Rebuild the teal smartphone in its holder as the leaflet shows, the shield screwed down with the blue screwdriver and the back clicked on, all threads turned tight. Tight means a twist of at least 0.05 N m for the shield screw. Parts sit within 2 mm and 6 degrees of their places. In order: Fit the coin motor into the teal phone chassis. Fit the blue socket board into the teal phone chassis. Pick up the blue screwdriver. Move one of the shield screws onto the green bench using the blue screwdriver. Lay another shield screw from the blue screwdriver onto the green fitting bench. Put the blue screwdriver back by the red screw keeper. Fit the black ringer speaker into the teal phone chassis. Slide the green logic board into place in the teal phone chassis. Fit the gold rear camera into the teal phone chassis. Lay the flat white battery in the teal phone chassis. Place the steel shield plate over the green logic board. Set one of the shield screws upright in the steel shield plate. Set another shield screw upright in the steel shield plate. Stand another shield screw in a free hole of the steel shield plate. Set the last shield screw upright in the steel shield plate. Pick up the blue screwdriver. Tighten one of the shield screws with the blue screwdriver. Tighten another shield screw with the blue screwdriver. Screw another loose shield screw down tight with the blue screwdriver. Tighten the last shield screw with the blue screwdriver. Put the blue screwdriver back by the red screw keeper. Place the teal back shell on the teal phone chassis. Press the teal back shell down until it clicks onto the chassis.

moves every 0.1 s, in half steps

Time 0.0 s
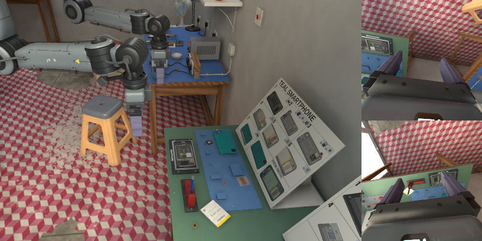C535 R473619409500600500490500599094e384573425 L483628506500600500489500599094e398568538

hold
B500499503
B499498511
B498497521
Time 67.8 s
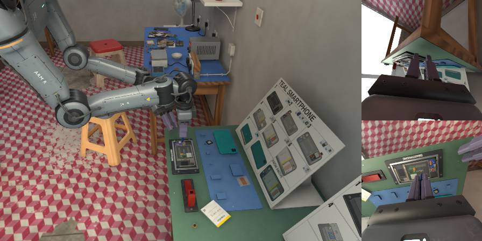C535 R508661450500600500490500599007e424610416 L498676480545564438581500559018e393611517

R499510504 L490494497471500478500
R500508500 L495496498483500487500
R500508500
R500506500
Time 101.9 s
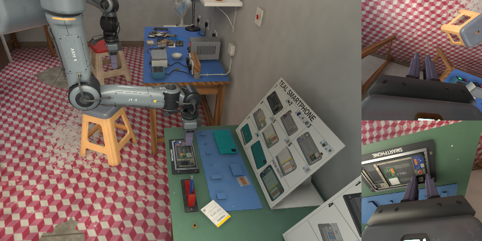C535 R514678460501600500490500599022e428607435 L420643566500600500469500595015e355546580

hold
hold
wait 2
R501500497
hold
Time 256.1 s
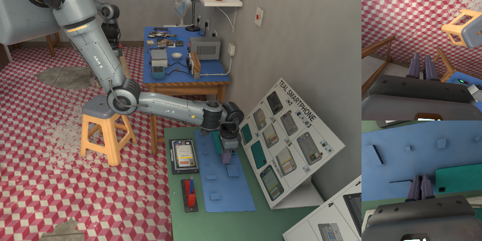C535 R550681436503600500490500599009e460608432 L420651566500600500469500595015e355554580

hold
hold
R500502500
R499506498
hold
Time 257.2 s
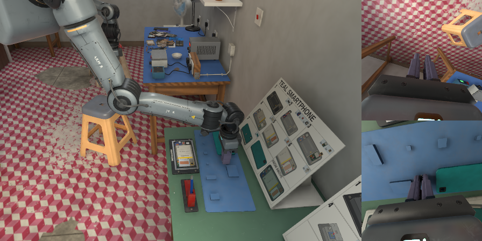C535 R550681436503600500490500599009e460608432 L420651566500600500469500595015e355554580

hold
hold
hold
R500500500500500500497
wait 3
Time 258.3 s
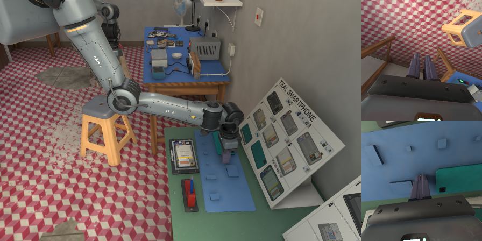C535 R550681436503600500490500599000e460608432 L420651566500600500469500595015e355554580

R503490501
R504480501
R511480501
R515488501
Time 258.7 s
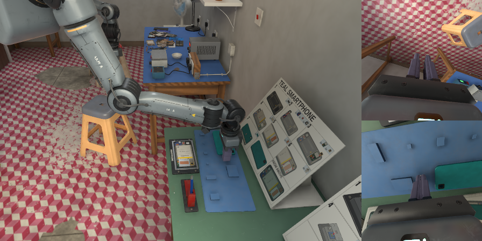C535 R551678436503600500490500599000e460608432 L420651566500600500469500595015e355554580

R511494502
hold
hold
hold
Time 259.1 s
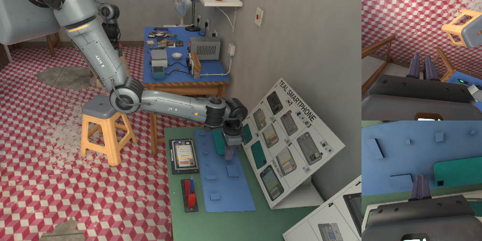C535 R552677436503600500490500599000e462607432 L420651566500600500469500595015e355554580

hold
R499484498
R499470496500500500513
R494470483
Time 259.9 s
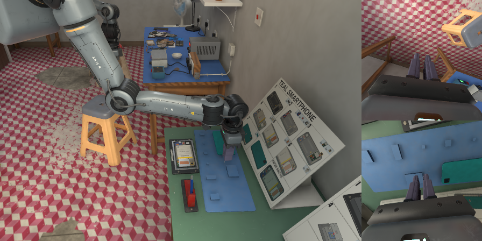C535 R549669428501600500490500599013e459609432 L420651566500600500469500595015e355554580

R488490472499500503500
R493496486
hold
R500500500
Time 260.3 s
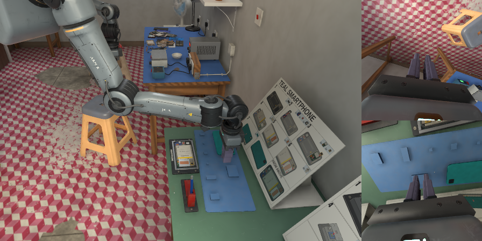C535 R547667424500600500489500599013e458609432 L420651566500600500469500595015e355554580

hold
hold
R518508509502500489500
R537516517504500473500
R555524524503500461500
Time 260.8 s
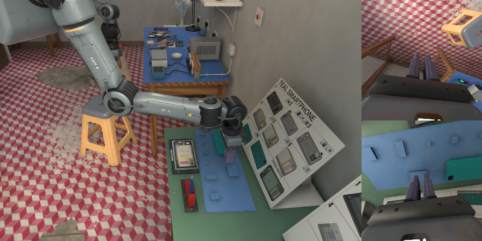C535 R551669426510600501490500599013e456610431 L420651566500600500469500595015e355554580

R565528529505500452500
R565528529506500449500
R557524525507500451500
R537520517504500469500
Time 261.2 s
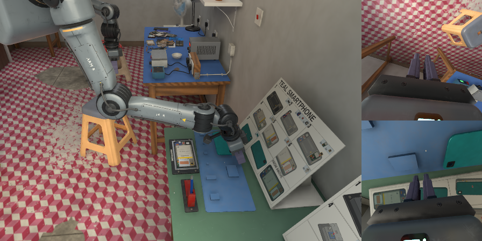C535 R565675431544590504490500599013e452611428 L420651566500600500469500595015e355554580

R522516509502500487500
R512508504500500494500
hold
hold
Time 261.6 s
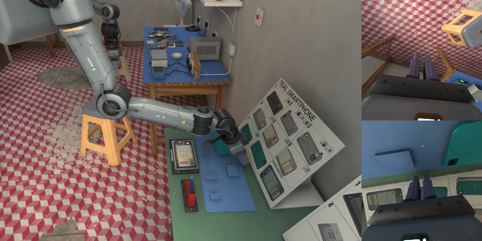C535 R568677433550587505490500599013e452611428 L420651566500600500469500595015e355554580

hold
hold
R486496503500500513497
R468494505499500528496
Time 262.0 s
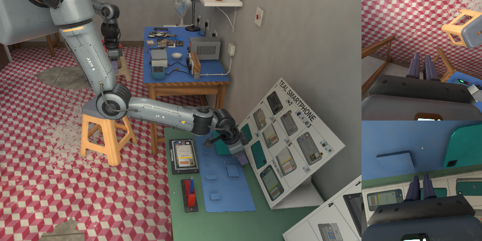C535 R566677433546589505490500599013e452611428 L420651566500600500469500595015e355554580

R451498506495500548500
R437504507492500562500
R445504506495500553500
R461508505497500535500
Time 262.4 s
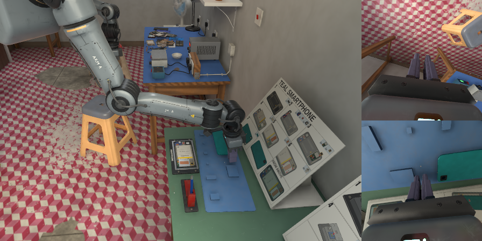C535 R555677435511599502490500599008e460608432 L420651566500600500469500595015e355554580

R477516501498500518500
R494518500
R497512499
R500504500
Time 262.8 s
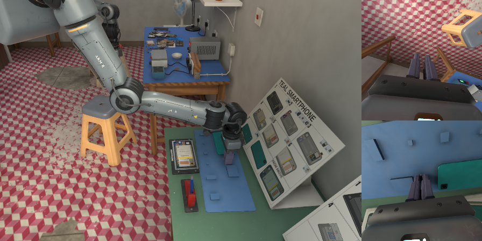C535 R552680435503600501490500599008e462607432 L420651566500600500469500595015e355554580

hold
hold
hold
R500504500
R500508500
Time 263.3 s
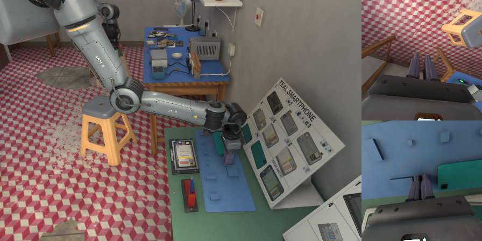C535 R552681435503600501490500599008e462607432 L420651566500600500469500595015e355554580

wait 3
R500500500
R502498499
hold
hold
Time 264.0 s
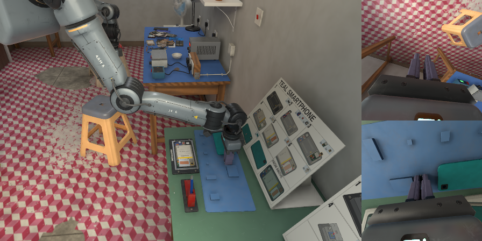C535 R552681435503600501490500599008e462607432 L420651566500600500469500595015e355554580

hold
R500500500500500500497
hold
hold
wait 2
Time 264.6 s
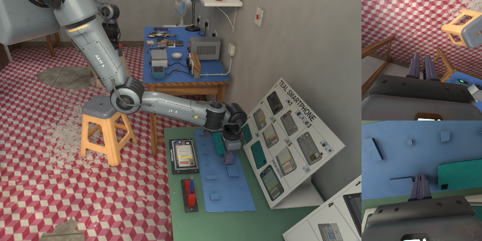C535 R552681435503600501490500599001e462607432 L420651566500600500469500595015e355554580

hold
R500490500
R504480501
R511482501
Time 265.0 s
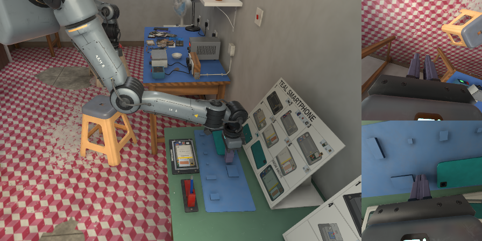C535 R553679435503600501490500599001e462607432 L420651566500600500469500595015e355554580

R515488501
R511494501
R503498501
hold
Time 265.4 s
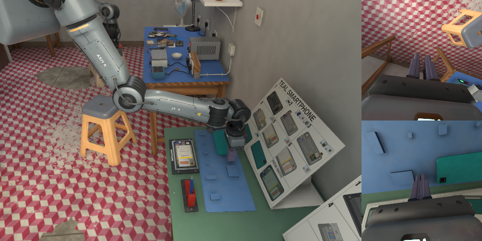C535 R555677435503600501490500599001e464606432 L420651566500600500469500595015e355554580

hold
hold
R500486487
R498474469
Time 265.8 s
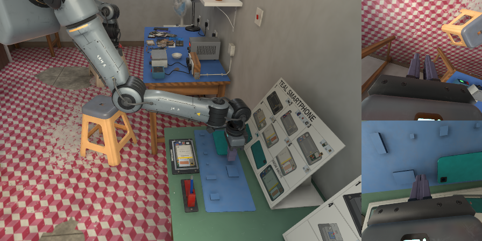C535 R555675433503600501490500599001e464606432 L420651566500600500469500595015e355554580

R496482438
R493494412
R490498396
R490500396
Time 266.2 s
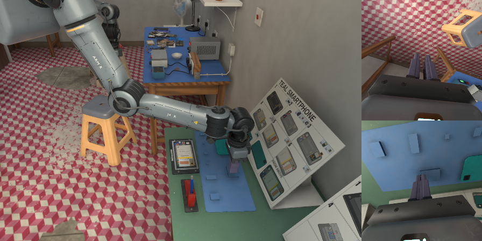C535 R553674413503600501490500599001e463607427 L420651566500600500469500595015e355554580

R492502395
R493500394
R491500393
R492500395501500496500
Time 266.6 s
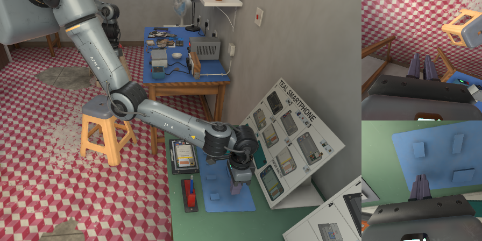C535 R551674390504600501490499599001e465604418 L420651566500600500469500595015e354554580

R499500397503500472500
R502498400505500446500
R484498415507500434500
R463494435508500430500
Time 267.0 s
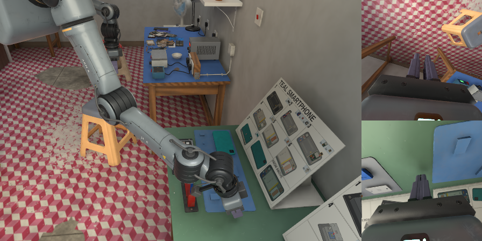C535 R549673369543590506489499599001e457607416 L420651565500600500469500595015e355554580

R437492464506502430500e431532545
R415492487506502432500
R409492499506500437500
R420492500505500441500e427512497
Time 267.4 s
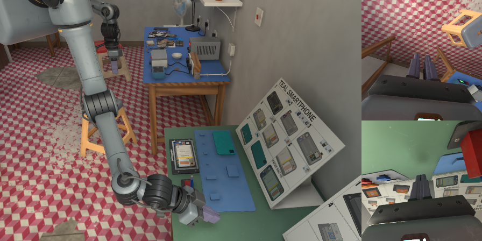C535 R531671366581559508490501599001e442613424 L420651566500600500469500595015e355554580

R443502500507500458500e435504476
R461516498504500475500e454500471
R484528501502498487500
R495532504
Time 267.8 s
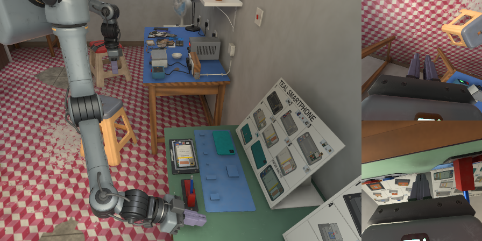C535 R524675366589544510489500599001e432613419 L420651566500600500469500595015e355554580

R501528502
R500524500
R500514500
hold
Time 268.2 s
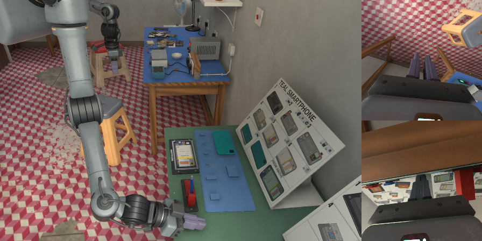C535 R524679366590543510489500599001e433612416 L420651566500600500469500595015e354554580

hold
hold
hold
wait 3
R501502502500500500512
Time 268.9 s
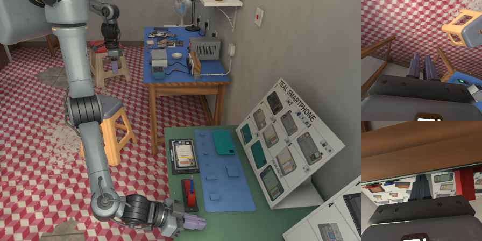C535 R524679366589544510489500599001e433612416 L420651566500600500469500595015e355554580

hold
hold
hold
R499502504
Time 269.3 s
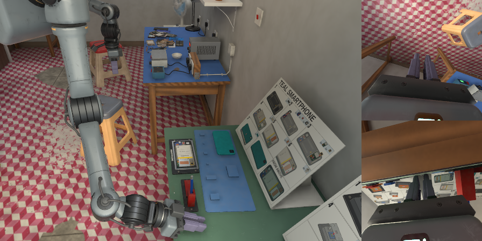C535 R524679366590543510489500599013e433612416 L420651565500600500469500595015e355554580

hold
hold
hold
hold
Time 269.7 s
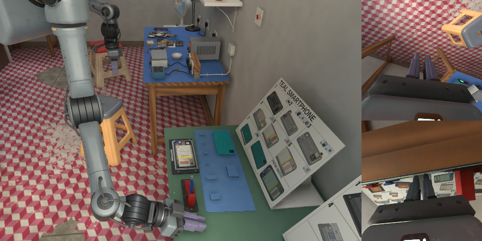C535 R524679366590543510489500599013e433612416 L420651565500600500469500595015e355554580

hold
R501494504
R505482502
R518474498
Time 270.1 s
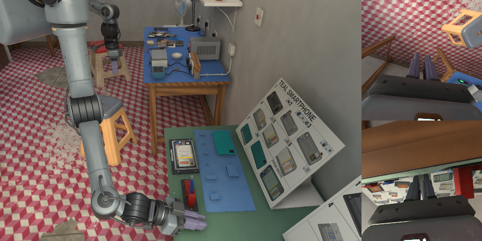C535 R524677367589544510489500599013e432613417 L420651566500600500469500595015e354554580

R539478495
R551488495499500509500
R551498495498500524500
R545506495495500542500e535496509
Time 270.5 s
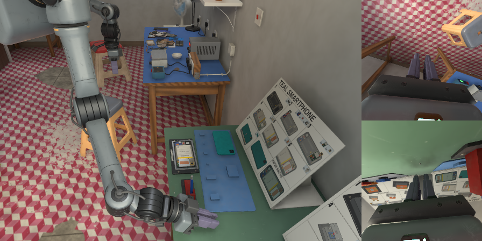C535 R534675365585551510489500599013e438612417 L420651566500600500469500595015e354554580

R537514496494500557500
R528516497494502557500
R520512495493502549500
R510510499495500535500
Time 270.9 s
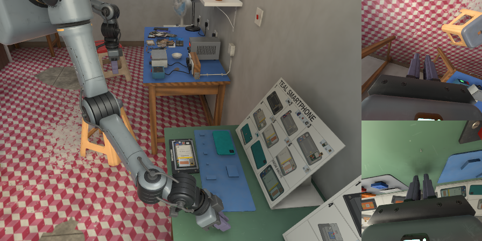C535 R540678365558581506490500599013e445610415 L420651566500600500469500595015e355554580

hold
hold
hold
hold
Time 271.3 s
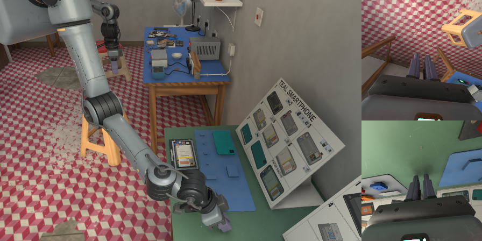C535 R541678365553585506490500599013e447610414 L420651566500600500469500595015e355554580

hold
hold
R482504502498498520497
R463506504495498540496
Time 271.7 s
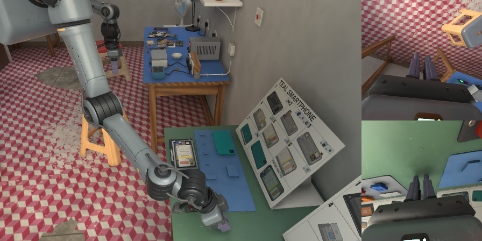C535 R539679365547588506489500599013e447610413 L420651566500600500469500595015e355554580

R451504504493496553500
R443506507494496561500
R453504504493498553500
R465502503494498538500
